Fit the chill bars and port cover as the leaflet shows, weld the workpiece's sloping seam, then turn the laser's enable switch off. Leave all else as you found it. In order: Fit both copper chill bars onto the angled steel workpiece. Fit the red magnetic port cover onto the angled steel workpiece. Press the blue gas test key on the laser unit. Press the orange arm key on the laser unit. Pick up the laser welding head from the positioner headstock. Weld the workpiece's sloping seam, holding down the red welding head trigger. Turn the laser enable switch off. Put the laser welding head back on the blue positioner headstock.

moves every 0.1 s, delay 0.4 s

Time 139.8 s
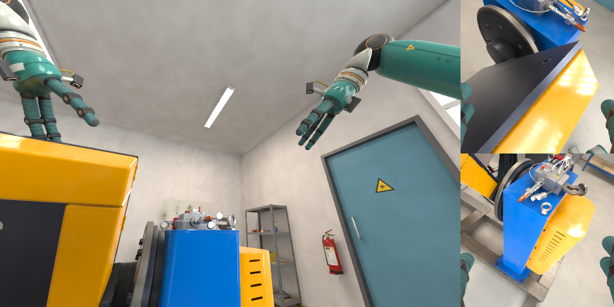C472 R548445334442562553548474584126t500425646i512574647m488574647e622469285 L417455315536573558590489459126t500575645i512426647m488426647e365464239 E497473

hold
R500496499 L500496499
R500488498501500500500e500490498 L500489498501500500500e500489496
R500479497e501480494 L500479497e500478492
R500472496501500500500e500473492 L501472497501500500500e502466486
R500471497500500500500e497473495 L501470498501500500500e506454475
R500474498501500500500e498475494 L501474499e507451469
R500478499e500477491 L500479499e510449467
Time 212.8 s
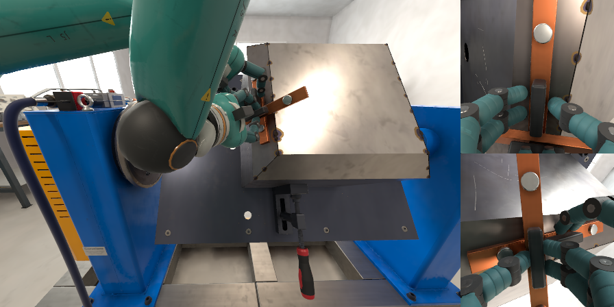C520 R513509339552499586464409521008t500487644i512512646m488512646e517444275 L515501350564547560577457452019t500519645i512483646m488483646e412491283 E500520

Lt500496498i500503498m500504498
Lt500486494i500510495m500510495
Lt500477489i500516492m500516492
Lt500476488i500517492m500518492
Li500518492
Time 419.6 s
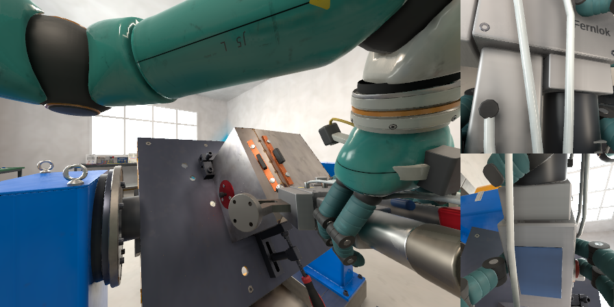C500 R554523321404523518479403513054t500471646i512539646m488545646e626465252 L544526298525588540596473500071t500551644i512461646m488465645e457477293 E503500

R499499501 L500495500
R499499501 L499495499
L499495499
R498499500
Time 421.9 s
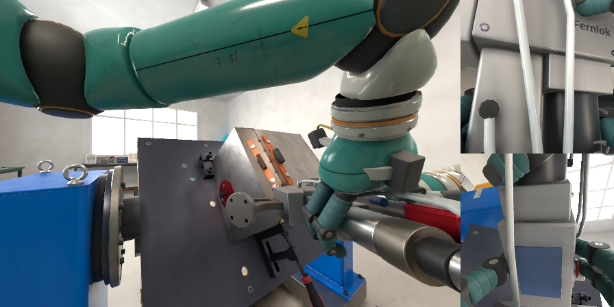C500 R553524325404523518479403513054t500471646i512539646m488545646e623467256 L543528302525588540596473500071t500551644i512461646m488465645e455478294 E503500

R501503497 L501498496
R501503497 L501498496
R501503497 L502498496
R501503497 L502498496
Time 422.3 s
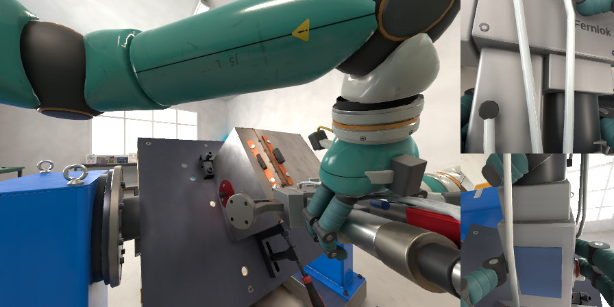C500 R553524325404523518479403513054t500471646i512539646m488545646e624467256 L543528302525588540596472500071t500551644i512461646m488465645e455479293 E503500

R500503497 L501498496
R500503497 L501498496
R500503497 L501498496
R501503497 L501498496
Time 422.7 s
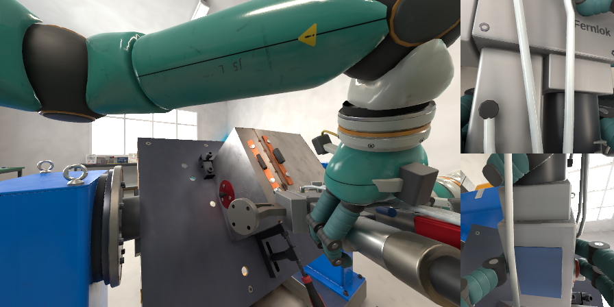C500 R554526324404523518479403513054t500471646i512539646m488546646e624468255 L544530301525588540596473500071t500551644i512461646m488465645e456480293 E503500

R501503497 L501498496
R501503497 L502498496
R501503497 L502498496
R500503497 L501498496
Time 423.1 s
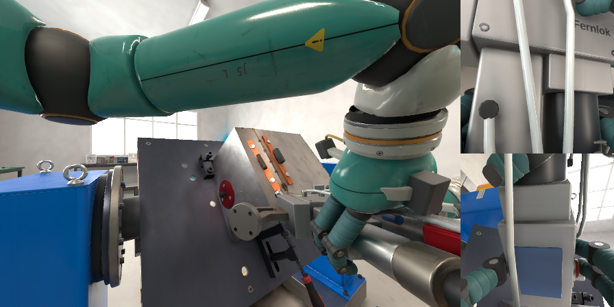C500 R554528323404523518479403513054t500471646i512539646m488546646e624468255 L545532300525588540596473501071t500551644i512461646m488465645e457480293 E503500

R500503497 L501498496
R500503497 L501498496
R501503497 L502498496
R500502498 L502498496
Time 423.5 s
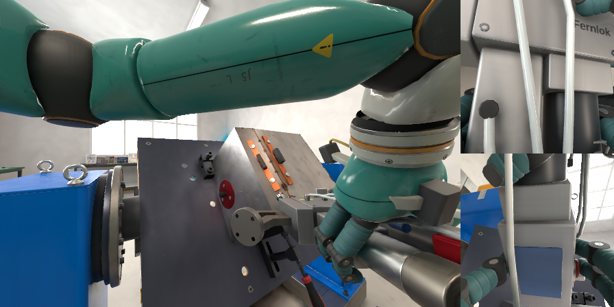C500 R555529322404523518479403513054t500471646i512539646m488546646e625469254 L546533299525588540596473501071t500551644i512461646m488465645e458481293 E503500

R500501498 L501497497
R499501498 L500497497
hold
hold
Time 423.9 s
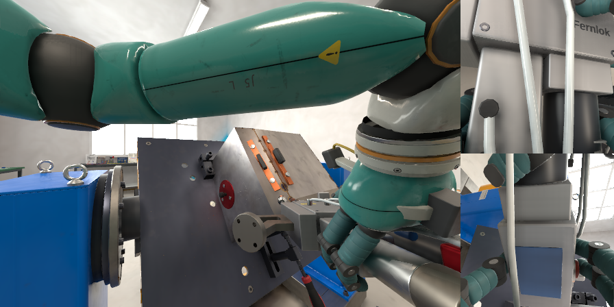C500 R556531321404523518479403513054t500471646i512539646m488545646e625470254 L546535298525588540596473501071t500551644i512461646m488465645e459482293 E503500

hold
hold
hold
R498496499 L500492497
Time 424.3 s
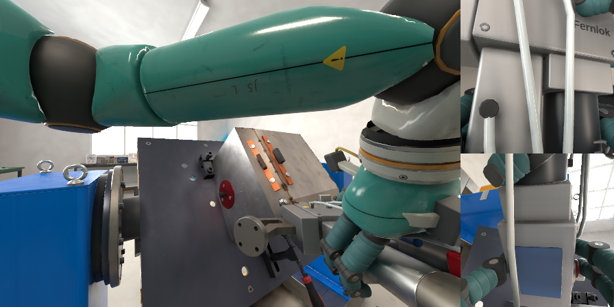C500 R556532320404523518479403514054t500471646i512539646m488545646e625470254 L546536298525588540596473501071t500551644i512461646m488465645e459483293 E503500

R498494498 L499490497
R498494499 L499490498
R497495501 L498491500
R497497503 L498493501
R497499503 L499495502
R498501502 L499496501
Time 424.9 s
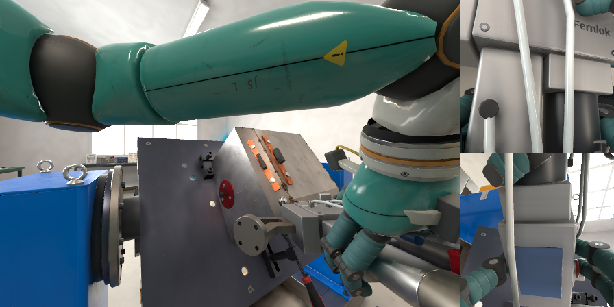C500 R556531320404523518479403514054t500471646i512539646m488545646e626470253 L546535297525588540596472501071t500551644i512461646m488465645e459482292 E503500

R499500502 L500496500
R499500502
hold
hold
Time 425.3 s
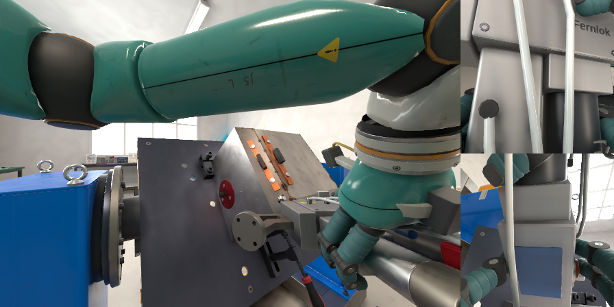C500 R556531321404523518479403513054t500471646i512539646m488545646e625470254 L546534298525588540596473500071t500551644i512461646m488465645e458482293 E503500

hold
R499496496 L500491495
R499492492 L500487491
R498487492 L499483491
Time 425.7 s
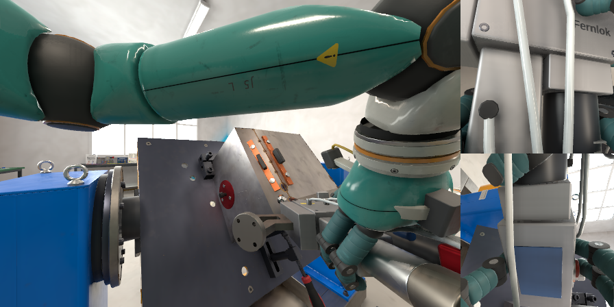C500 R556531321404523518479403513054t500471646i512539646m488545646e625470255 L546535299525588540596473500071t500551644i512461646m488465645e458482293 E503500

R496485496e501489495 L497480495
R493481503e498488499 L494476501
R491478508 L492473507
R490476512 L491471511
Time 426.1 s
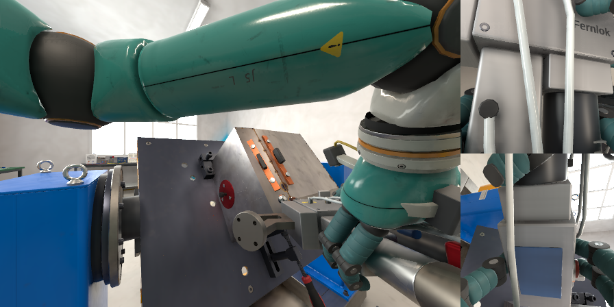C500 R556530320404523518479403513054t500471646i512539646m488545646e626469252 L546533297525588540596472501071t500551644i512461646m488465645e459481292 E503500

R489475514 L490470513
R489473515 L489468514
R489473515 L488468514
R489473515 L489468514
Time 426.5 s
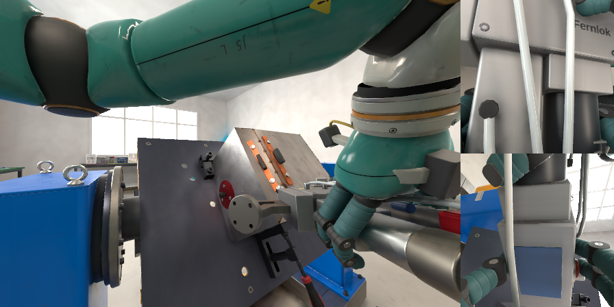C500 R554522320404523518479403513054t500471646i512539646m488545646e626465252 L544526298525588540596472500071t500551644i512461646m488465645e457477293 E503500

R489474515 L489468514
R490473515 L489468514
R490473514e490488508 L489468513
R489474515 L489468513
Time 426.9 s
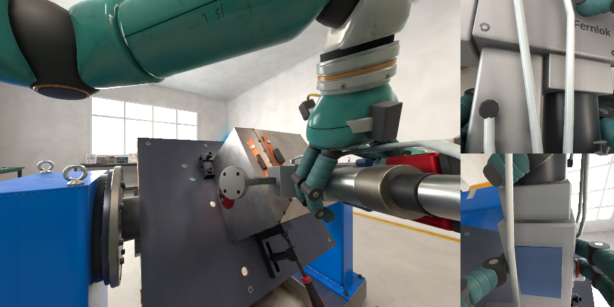C500 R549511327404523518480403513054t500471646i512539646m488545646e623461254 L540515304525588540596472500071t500551644i512461646m488465645e451472294 E503500

R489474515500501500500 L488468513
R490474515 L489468513
R491474515 L489468513
R491474515 L489468513
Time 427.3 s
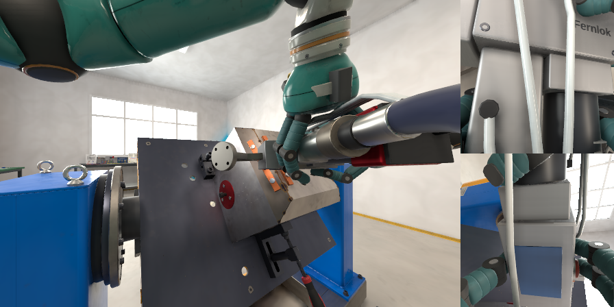C500 R545500334404523518480403513054t500471646i512539646m488545646e619456257 L535504311525588539596472500071t500551644i512461646m488465645e447466293 E503500

R490475514 L489469513
R491478514 L490472512
R493483513 L491477511
R495488512 L493482510
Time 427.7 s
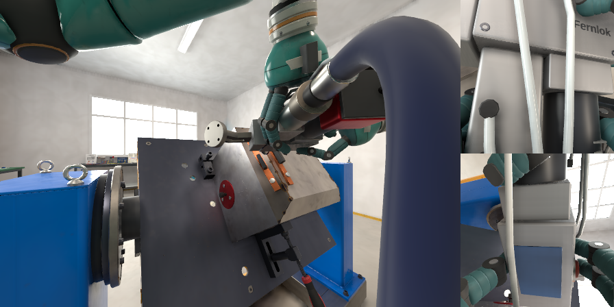C500 R540489340404523518479403514054t500471646i512539646m488545646e615452261 L531493318525588539596472500071t500551644i512461646m488465645e443461293 E503500

R496492510 L495486508
R498496505 L497490503
R500498501 L498492499
L499493497
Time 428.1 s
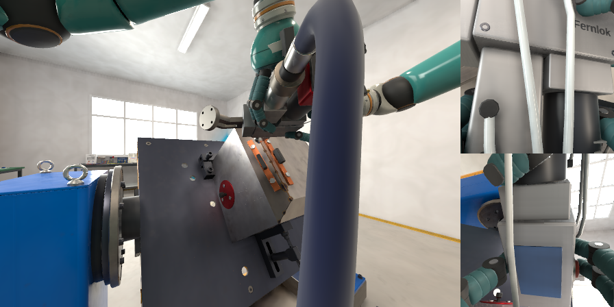C500 R536480347404523518480403514054t500471646i512539646m488545646e609450265 L527484324525588539596472500071t500551644i512461646m488465645e442457292 E503500

hold
hold
hold
hold
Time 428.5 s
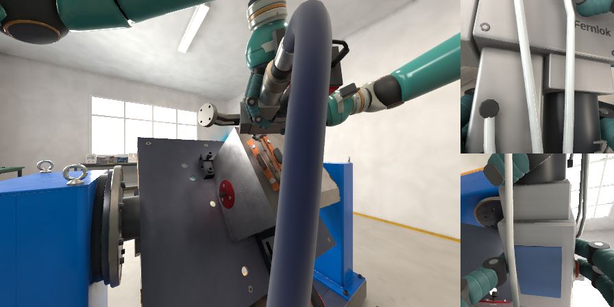C500 R535478350404523518480403514054t500471646i512539646m488545646e607450267 L526482327525588539596472500071t500551644i512461646m488465645e441456292 E503500

hold
hold
hold
hold
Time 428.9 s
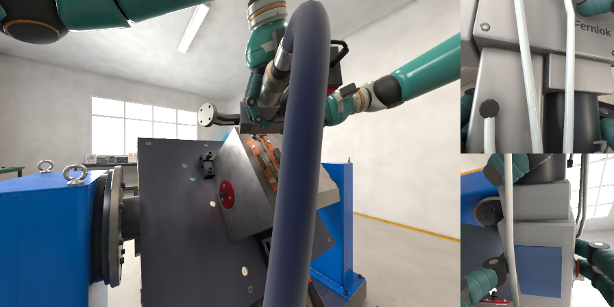C500 R535478350404523518480403513054t500471646i512539646m488545646e607450267 L526482327525588539596472500071t500551644i512461646m488465645e441456292 E503500

hold
hold
hold
hold
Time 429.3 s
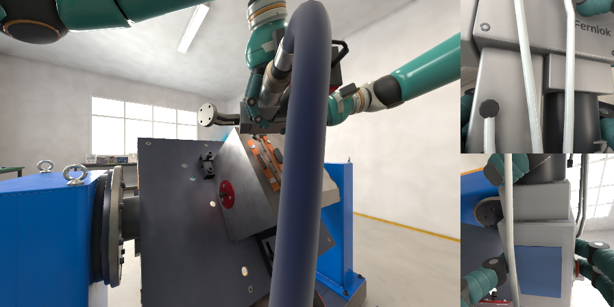C500 R535478350404523518480403513054t500471646i512539646m488545646e607450267 L526482327525588539596472500071t500551644i512461646m488465645e441456292 E503500

hold
hold
hold
R500502500 L499496498
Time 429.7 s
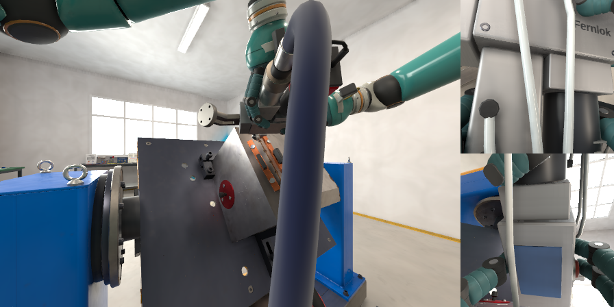C500 R535478350404523518480403513054t500471646i512539646m488545646e607450267 L526482327525588539596472500071t500551644i512461646m488465645e441456292 E503500

R500505502 L498499500
R500505503 L498499501
R500502503 L499496501
R500500502 L499494500
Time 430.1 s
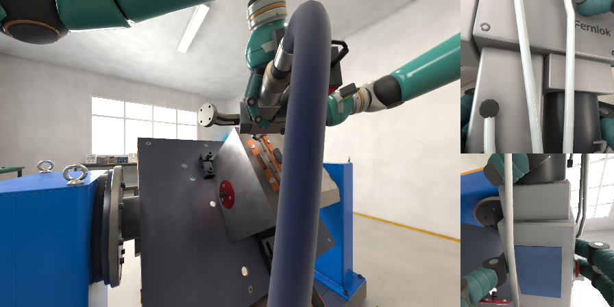C500 R535478350404523518480403513054t500471646i512539646m488545646e607450267 L526482327525588539596472500071t500551644i512461646m488465645e441456292 E503500

L499494499
hold
hold
R501501499 L499495497
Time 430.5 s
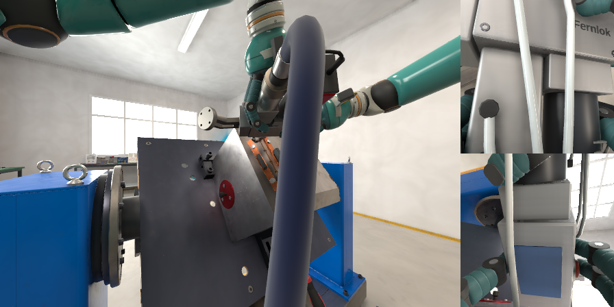C500 R535480351404522518480403513054t500471646i512539646m488545646e606451268 L525484329525588539596472500071t500551644i512461646m488465645e441457292 E503500

R502503498 L500496496
R502504498 L500497496500500501500
R502504497 L501497495
R503504497 L501497495
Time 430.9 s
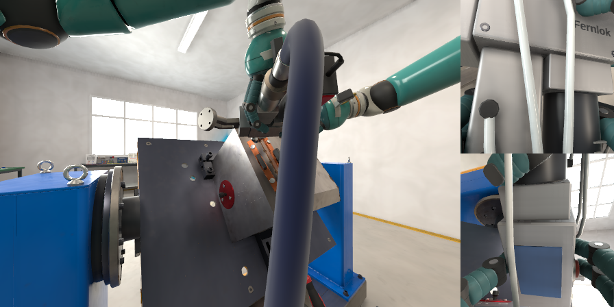C500 R535480351404522518480403513054t500471646i512539646m488545646e606451269 L525484329525588539596472500071t500551644i512461646m488465645e441457292 E503500

R503504497 L501497495
R502504497 L501497495
R502503497 L501497495
R502503497 L501497495
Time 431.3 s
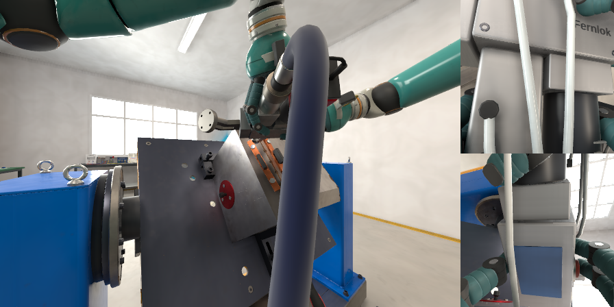C500 R535481351404522518480403513054t500471646i512539646m488546646e606452268 L526486328525588539596472500071t500551644i512461646m488465645e441458292 E503500

R502503497 L501497495
R502504497 L501497495
R502504497 L501497495
R502504497 L501497495
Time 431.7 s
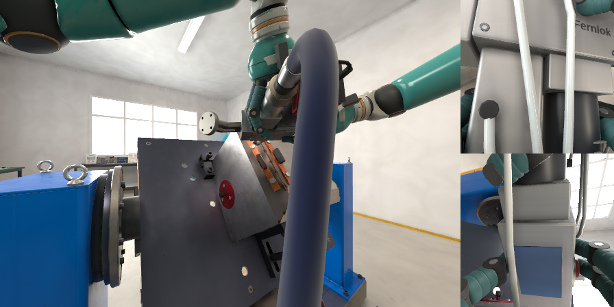C500 R536483350404522518480403513054t500471646i512539646m488546646e607452268 L527487327525588539596472500071t500551644i512461646m488465645e441459292 E503500

R502503497 L501497495
R502503497e500498499 L501497495
R502503497 L501497495
R502503497 L500497495
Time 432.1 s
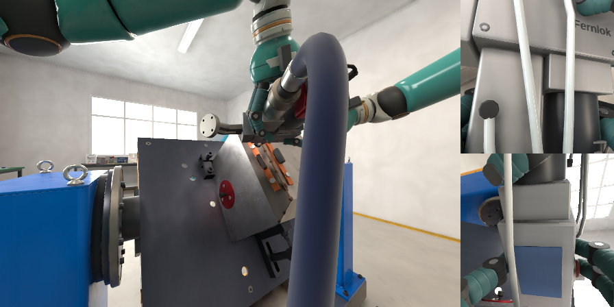C500 R537485349404522518480403513054t500471646i512539646m488546646e608453267 L527489326525588539596472500071t500551644i512461646m488465645e441459292 E503500

R502504497 L500498495
R502503498 L500496496
R502501498 L500494496
R501497495 L500491494
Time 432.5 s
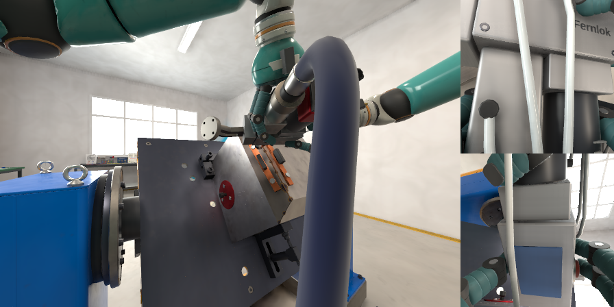C500 R537486348404522518480403513054t500471646i512539646m488546646e609453266 L528491325525588540596472500071t500551644i512461646m488465645e442460292 E503500

R501493492 L499487490
R501487488 L499482486
R500486487 L499480486
R500490491 L499484490
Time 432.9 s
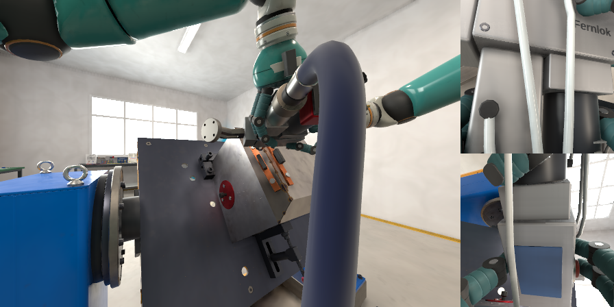C500 R538487347404523518480403513054t500471646i512539646m488546646e609453266 L528492325525588539596472500071t500551644i512461646m488465645e442461293 E503500

R500497497500500500500
R500500500
L499494498
hold
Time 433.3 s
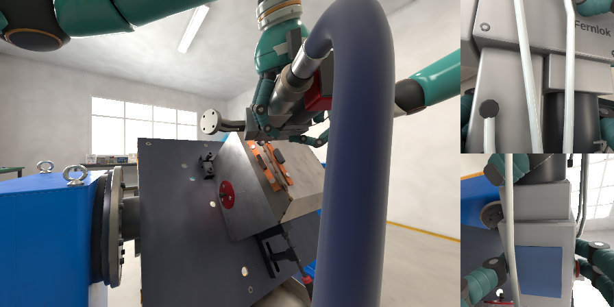C500 R538483343404523519480403513054t500471646i512539646m488546646e612450262 L528487320526588539596472500071t500551644i512461646m488465645e442458292 E503500

hold
hold
hold
hold
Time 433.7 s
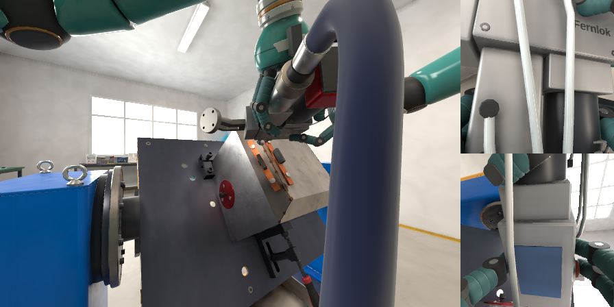C500 R538483343404523518479403514054t500471646i512539646m488546646e612450262 L528487320525588539596472500071t500551644i512461646m488465645e442458292 E503500

hold
hold
hold
hold
